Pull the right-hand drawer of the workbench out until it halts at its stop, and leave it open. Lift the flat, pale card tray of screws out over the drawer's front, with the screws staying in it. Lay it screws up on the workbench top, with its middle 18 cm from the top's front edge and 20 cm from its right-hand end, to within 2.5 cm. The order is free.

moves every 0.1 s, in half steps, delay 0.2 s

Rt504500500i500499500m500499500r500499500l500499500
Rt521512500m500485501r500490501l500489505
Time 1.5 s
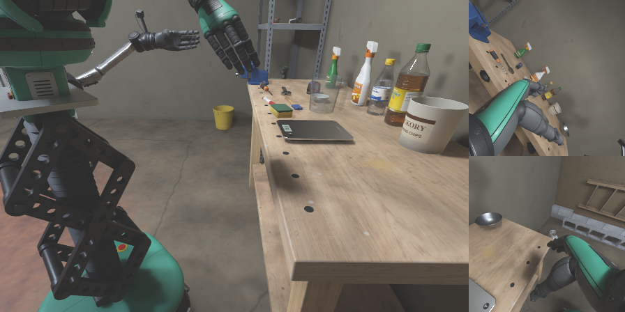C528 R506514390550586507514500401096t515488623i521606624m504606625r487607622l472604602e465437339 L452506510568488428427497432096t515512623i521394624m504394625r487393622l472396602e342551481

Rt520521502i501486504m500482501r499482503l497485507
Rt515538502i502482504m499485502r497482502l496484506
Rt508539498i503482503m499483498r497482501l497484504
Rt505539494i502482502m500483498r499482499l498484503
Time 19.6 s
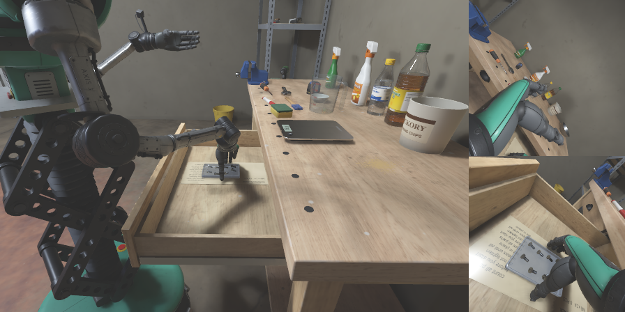C528 R492614437498600500501500600096t515488623i521605624m504606625r487607622l472603603e439549354 L452506510568488428427497432096t515512623i521394624m504394625r487393622l472396602e342551481

R500498500
hold
hold
hold
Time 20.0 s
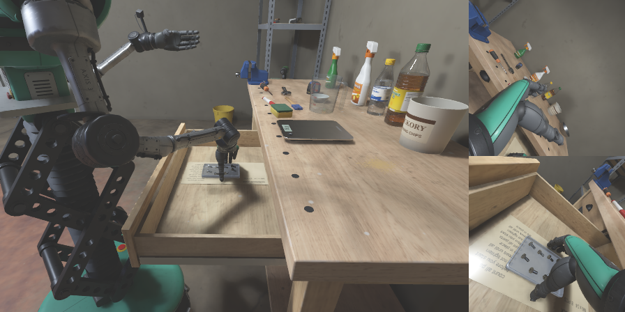C528 R492614437498600501501499600096t515488623i521605624m504607625r487607622l472603603e439549354 L452506510568488428427497432096t515512623i521394624m504394625r487393622l472396602e342551480

R500500498
hold
hold
R500498500
hold
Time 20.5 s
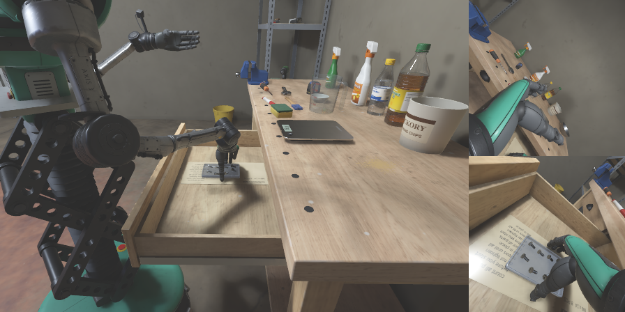C528 R492614437498600500501500600096t515488623i521605624m504607625r487607622l472603603e439549354 L452506510568488428427497432096t515512623i521394624m504394625r487393622l472396602e342551481

hold
Rt500501500i500496501m500497500r500499500l500498501
Rt500507501i500488501m500492500r500493500l500494503
Rt500512501i500491501m500487500r500489500l500490505
Rt500508501i500493500m500487500r500489500l500495502
Rt500506500i500495500m500494500r500496500l500497501
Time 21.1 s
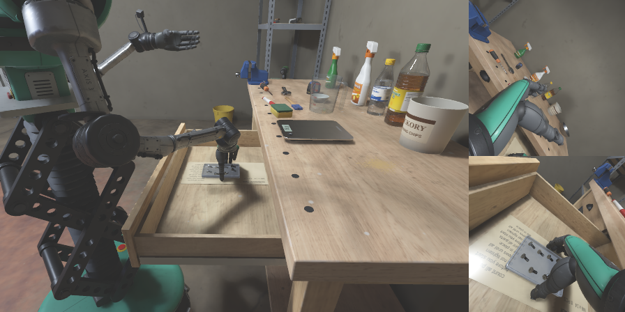C528 R492614437498600500501500600092t515492624i521597625m504601625r487602622l473597606e439549354 L452506510568488428427497432096t515512623i521394624m504394625r487393622l472396602e342551481

Ri500498500m500500501r500495500l500498501
Rt500510501i500497501m500499500r500494500
Rt500516501i500494501m500498500
Rt500518501i500491501m500496500r500499500
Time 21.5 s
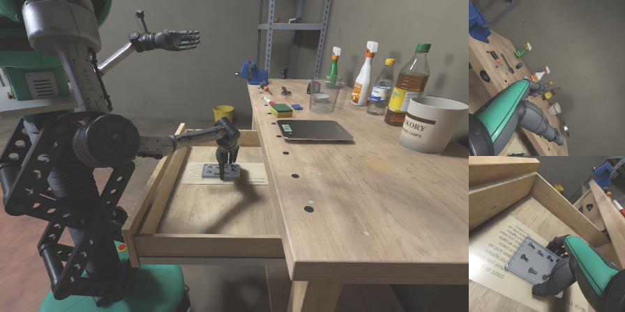C528 R492614437498600500501500600082t516497624i521594625m504594625r487594622l473590609e439549354 L452506510568488428427497432096t515512623i521394624m504394625r487393622l472396602e342551481

R500492500500500502500
R500480500500500506500t499518501i500490501m500494500r500498500l500499500
R502468500500500510500
R502460500500500512500
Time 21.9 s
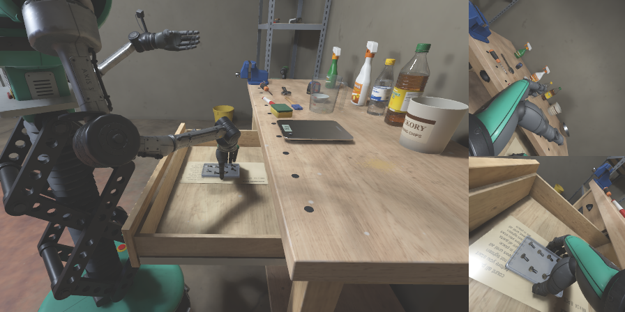C528 R492613437497600500501500600080t516499624i521594625m504594625r487594622l473591609e440549353 L452506510568488428427497432096t515512623i521394624m504394625r487393622l472396602e342551480

R502462500500500512500
R502468500500500512500
R502480500
hold
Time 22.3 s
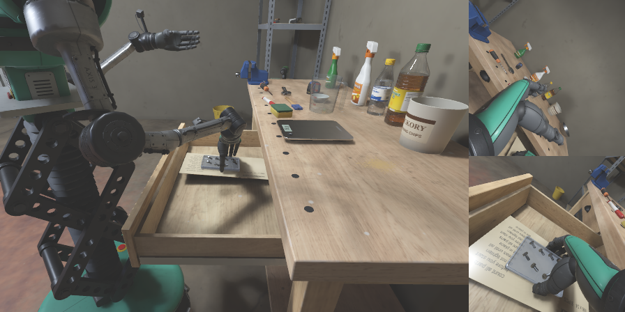C528 R492605437489599500501500600079t515499624i521593625m504594625r487594622l473590609e442548353 L452506510568488428427497432096t515512623i521394624m504394625r487393622l472396602e342551481

R500498500
hold
hold
R500486500
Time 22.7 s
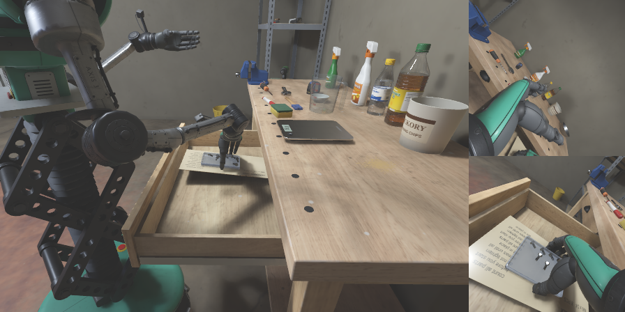C528 R492603437487599500501500600079t515499624i521593625m504594625r487594622l473590609e444547353 L452506510568488428427497432096t515512623i521394624m504394625r487393622l472396602e342551481

R500468500
R498454498
R494448498
R482448499
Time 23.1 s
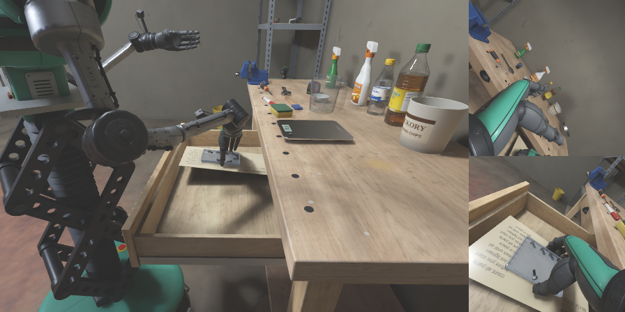C528 R492597437487599500501500600079t515499624i521593625m504594625r487594622l473590609e444546352 L452506510568488428427497432096t515512623i521394624m504394625r487393622l472396602e342551481

R468452501
R460456501
R460456499e480500487
R464454499500502502500e484500489
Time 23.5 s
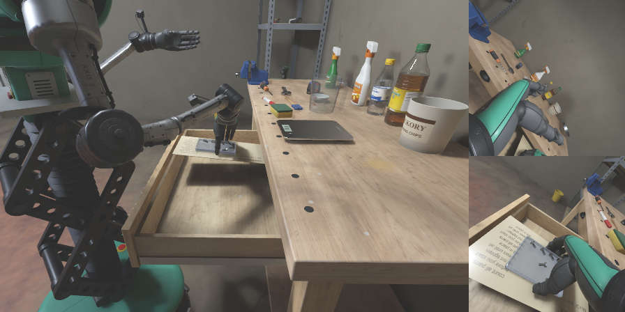C528 R487588437487599500501500600079t515499624i521593625m504594625r487594622l473590609e444545349 L452506510568488428427497432096t515512623i521394624m504394625r487393622l472396602e342551481

R470450499e494498490
R482444499e506496494
R494434500e516494501
R508420494500502500500e526492503
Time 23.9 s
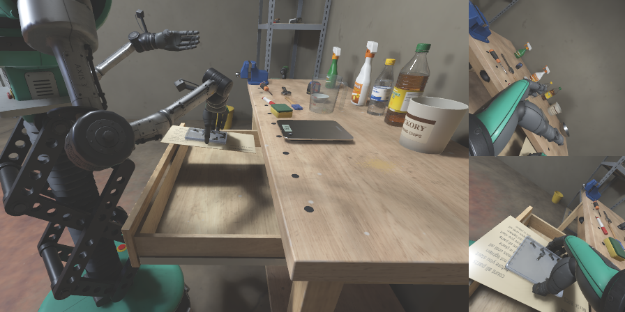C528 R479578437486599500502500600079t515499624i521593625m504594625r487594622l473590609e441545346 L452506510568488428427497432096t515512623i521394624m504394625r487393622l472396602e342551480

R521412483500504500500e532490501
R543430463498512498500e524486491
R568458444498518496500e511486482
R580482433498522496500
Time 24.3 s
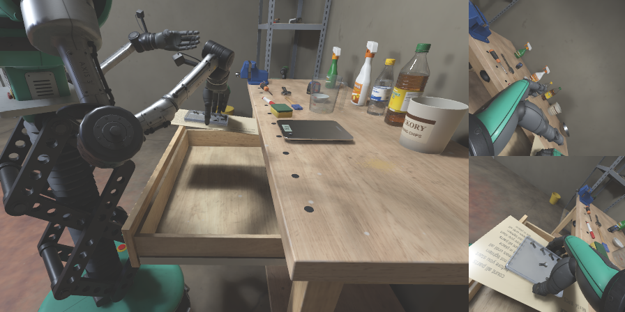C528 R482560435487599501504500600079t515499624i521593625m504594625r487594622l473590609e445543346 L452506510568488428427496432096t515512623i521394624m504394625r487393622l472396602e342551481

R584496429498522496500
R586500429498522496500
R586502429498520496500
R584502429496518496500
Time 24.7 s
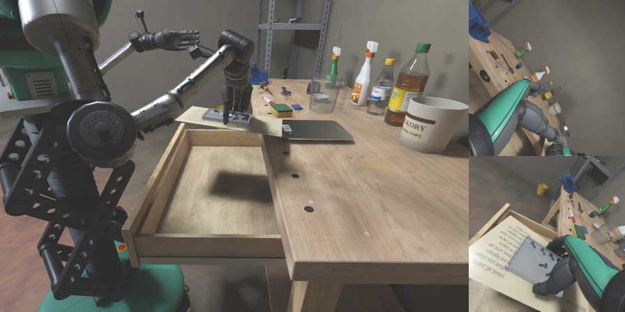C528 R499557420490600502520500598079t515499624i521593625m504594625r487594622l473590609e446541341 L452506510568488428427497432096t515512623i521394624m504394625r487393622l472396602e342551481

R584504429496518496500
R584504431498518496500
R584502431498516496500
R584502431498516496500
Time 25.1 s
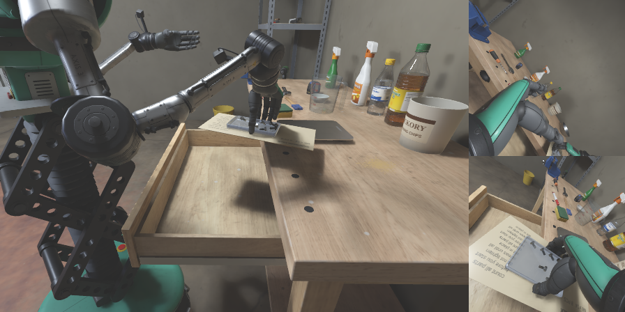C528 R518557404493600502534501594079t515499624i521593625m504594625r487594622l473590609e448538339 L452506510568488428427497432096t515512623i521394624m504394625r487393622l472396602e342551481

R584504431498516496500
R584506429498514496500
R584508429498512496500
R584514431498512496500
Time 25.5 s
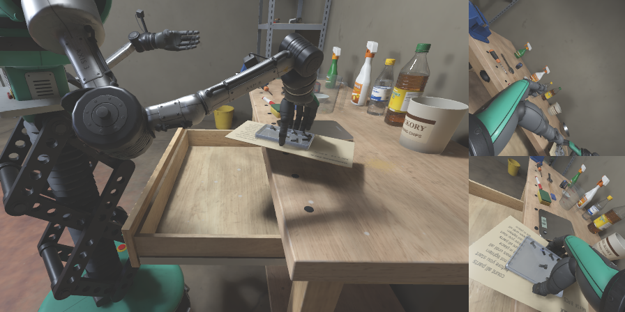C528 R537558389495600502545501589079t515499624i521593625m504594625r487594622l473590609e454534338 L452506510568488428427497432096t515512623i521394624m504394625r487393622l472396602e342551481

R582520433496512496500
R576524438496512496500
R568530446498510496500
R555534456t501517501i499491501m500495500r501497500
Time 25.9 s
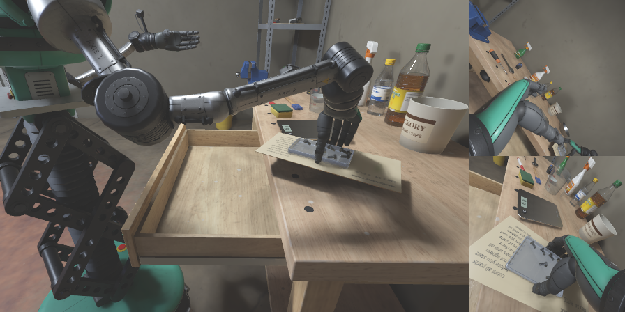C528 R557562371497600501554501584079t515499624i521593625m504594625r487594622l473590609e465527340 L452506510568488428427497432096t515512623i521394624m504394625r487393622l472396602e342551481

R543534465498504498500
R531530477498502498500
R518522487
R508512494
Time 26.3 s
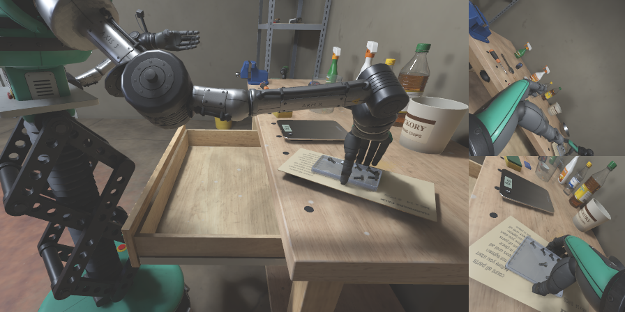C528 R567569363498600501557500582079t516500624i521594626m504594625r488594622l473590609e473522344 L452506510568488428427497432096t515512623i521394624m504394625r487393622l472396602e342551481

R504504498
hold
Rt499517500i500491500
hold
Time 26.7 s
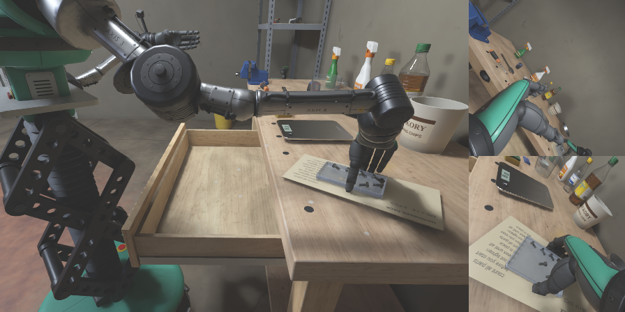C528 R568571362499600501557500582079t516500625i521594626m504594625r488594622l473590609e474521345 L452506510568488428427497432096t515512623i521394624m504394625r487393622l472396602e342551481

R498502500
R498508500
R500510500
R500510500
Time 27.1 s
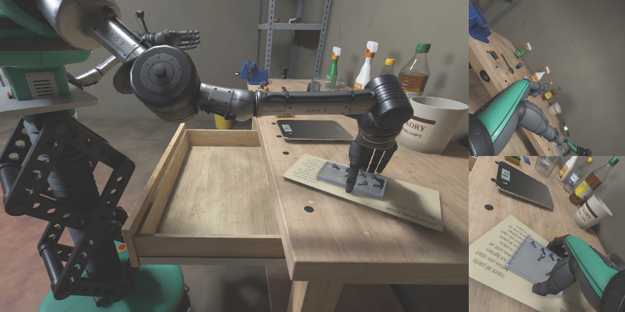C528 R568572362499600501557500582079t516499624i521594625m504594625r488594622l473590609e474521345 L452506510568488428427497432096t515512623i521394624m504394625r487393622l472396602e342551481

R500510500
R500498500
hold
hold
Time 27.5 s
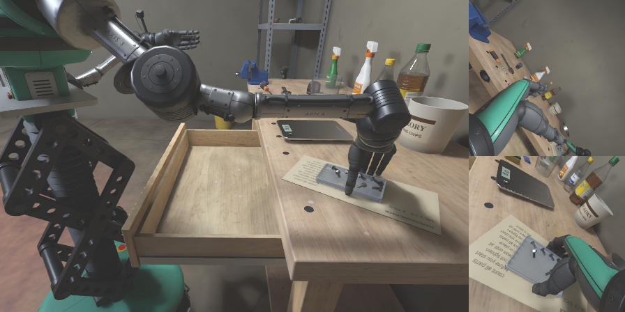C528 R568573362499600501557499582079t516499624i521593625m504594625r488594622l473590609e474521346 L452506510568488428427497432096t515512623i521394624m504394625r487393622l472396602e342551481

hold
hold
hold
Rt499512501i500494501m500497500
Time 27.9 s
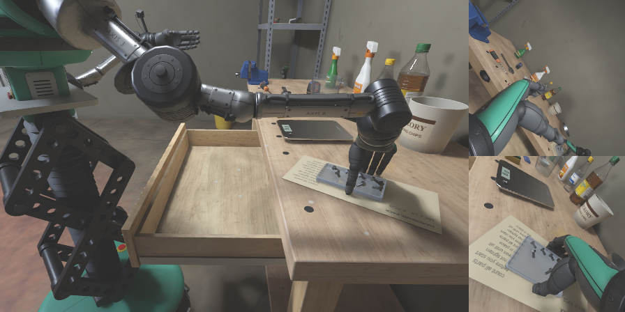C528 R568573362499600501557500582079t516499624i521593625m504594625r488594622l473590609e474521346 L452506510568488428427497432096t515512623i521394624m504394625r487393622l472396602e342551481

R498500500t500503500i500498500m500499500r500499500
Rt500499500i500501500m500501500r500501500l500501500
Rt500499500i500501500m500502500r500502500l500502500
Rt500499500i500502500m500502500r500502500
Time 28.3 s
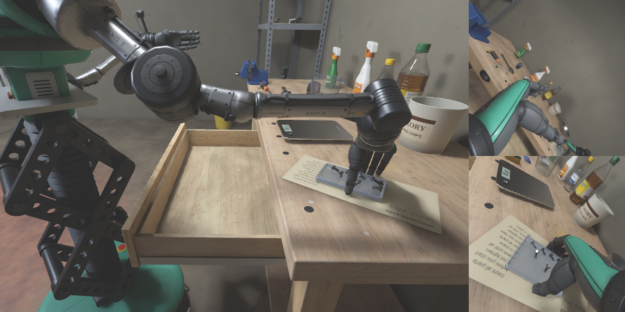C528 R568573362499600501557500582082t516498624i521594625m504594625r488594622l473590609e474521346 L452506510568488428427497432096t515512623i521394624m504394625r487393622l472396602e342551481

Rt500498500i500502500m500503500r500503500l500502499
Rt500495500i500506500m500506500r500506500l500507497
Rt500493500i500504501m500507500r500508500l500511495
Rt500496500i500503501
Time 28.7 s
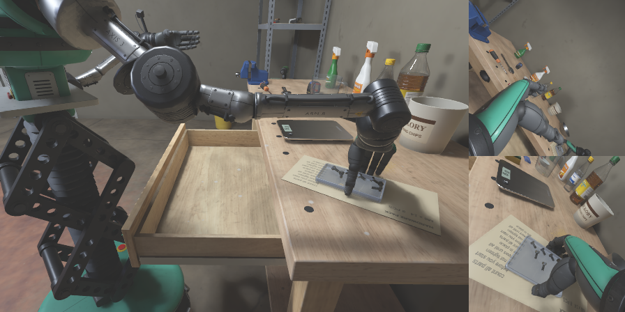C528 R568573362499600501557500582088t516495624i521598625m504598625r488598622l473592608e474521346 L452506510568488428427497432096t515512623i521394624m504394625r487393622l472396602e342551481

Ri500502500l499507497
R500494500
R498480500
R494462500500500496500
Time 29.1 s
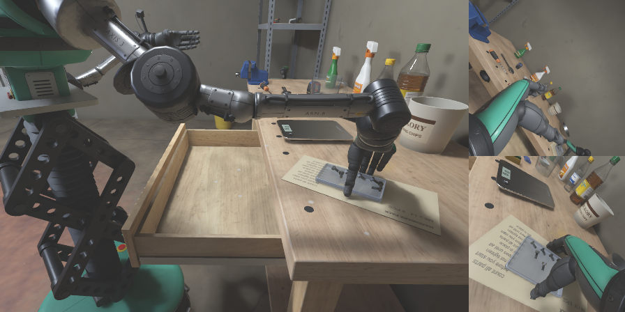C528 R568573362499600501557500582096t516490624i521602625m504603625r487604622l473602604e474521346 L452506510568488428427497432096t515512623i521394624m504394625r487393622l472396602e342551481

R482440501498500490500
R468426503498500486500
R450424504499500478500
R436432504499500470500
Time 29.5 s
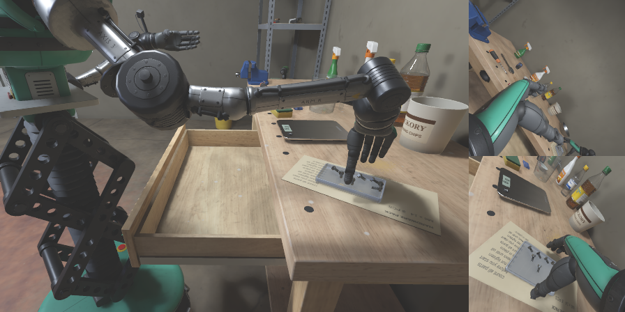C528 R565563362504600500557498582096t516491624i521603625m504603625r487604622l472603603e470523341 L452506510568488427427497432096t515512623i521394624m504394625r487393622l472396602e342551481

R430444504499500468500
R432454504497500468500
R440468504497502472500
R452478504499500478500
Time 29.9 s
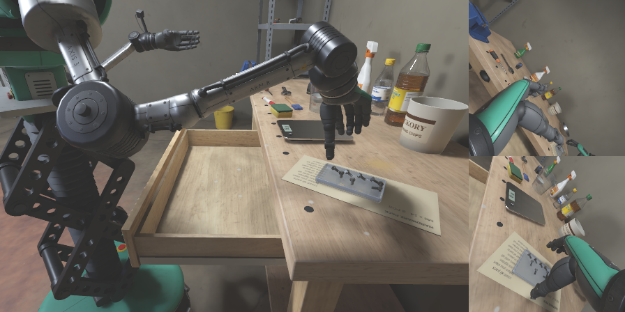C528 R551548364529596498555485582096t516491624i521603625m504603625r487604622l472603603e448534333 L452506510568488427427497432096t515512623i521394624m504394625r487393622l472396602e342551481

R466486503499500484500
R478490501498500490500
R488496502500500496500
hold
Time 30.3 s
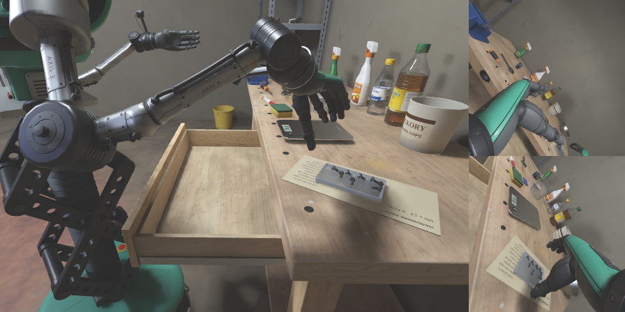C528 R543544365542591496553480582096t516491624i521603625m504603625r487604622l472603603e437539334 L452506510568488427427497432096t515512623i521394624m504394625r487393622l472396602e342551481

hold
hold
hold
hold
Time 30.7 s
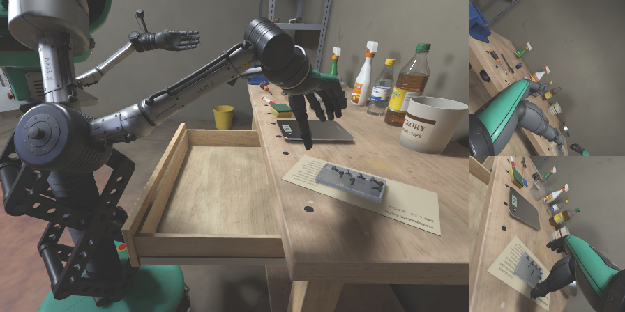C528 R543544365542591496553479582096t516491624i521603625m504603625r487604622l472603603e436539334 L452506510568488428427497432096t515512623i521394624m504394625r487393622l472396602e342551481

hold
hold
hold
hold
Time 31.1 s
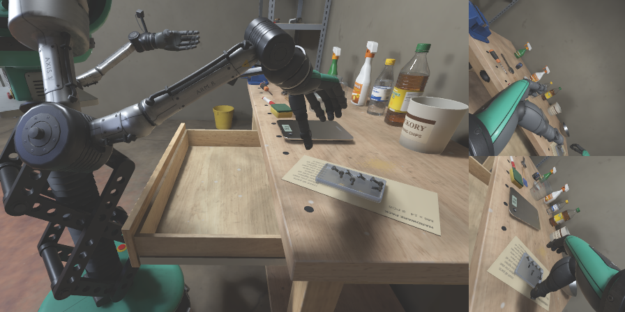C528 R543544365542591496553479582096t516491624i521603625m504603625r487604622l472603603e436539334 L452506510568488428427497432096t515512623i521394624m504394625r487393622l472396602e342551481

hold
hold
hold
hold
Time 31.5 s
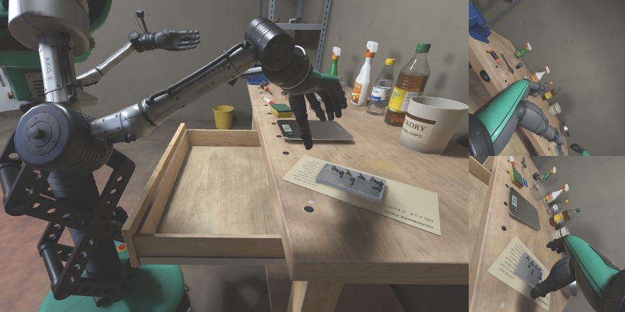C528 R543544365542591496553479582096t516491624i521603625m504603625r487604622l472603603e436539334 L452506510568488428427497432096t515512623i521394624m504394625r487393622l472396602e342551481

done
